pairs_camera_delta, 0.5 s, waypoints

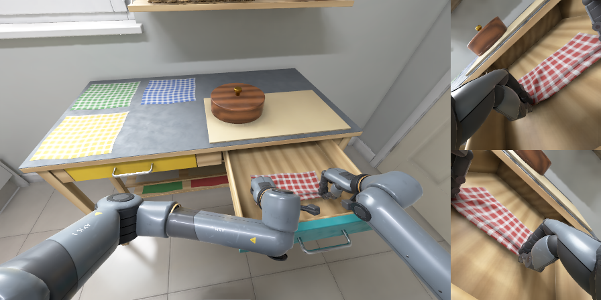R 327 141 614, -2 65 76, -22 -74 63, 0, tips 17 34 123, 23 46 123, 6 43 122, -14 43 56. L 122 162 597, -1 64 77, 9 77 -63, 0, tips 15 -35 123, 24 -48 124, 6 -46 123, -14 -43 56. Base. Head 0 45. Camera 1221, 0 -71 -71

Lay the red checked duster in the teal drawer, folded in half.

R: position x=+0 y=+0 z=+1 rotation rx=+0.4 ry=+0.0 rz=+0.0 grip=+40 thumb thumb_x=+0 thumb_y=-17 thumb_z=+1 index index_x=+3 index_y=+29 index_z=+2 middle middle_x=+0 middle_y=+32 middle_z=+3 ring ring_x=+0 ring_y=-1 ring_z=+10 | L: position x=+0 y=+1 z=+0 rotation rx=+0.4 ry=+0.0 rz=+0.0 grip=+39 thumb thumb_x=+1 thumb_y=+19 thumb_z=+1 index index_x=+2 index_y=-25 index_z=+0 middle middle_x=+0 middle_y=-28 middle_z=+2 ring ring_x=+0 ring_y=+3 ring_z=+10 | base forward=+0 left=+0 turn_left=+0.0 | head pan=+0.1 tilt=+0.0
